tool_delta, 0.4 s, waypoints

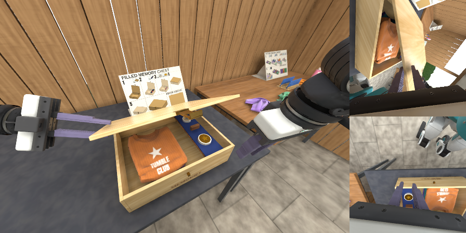R 207 284 201, -7 97 23, -96 0 -27, 30. L -203 237 247, 92 34 21, 15 -78 61, 26. Base. Head 0 38. Camera 1296, 0 62 79, 100 0 0

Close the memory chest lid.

R500500500500500500500 L501465514510507516504 B500500500 E501500
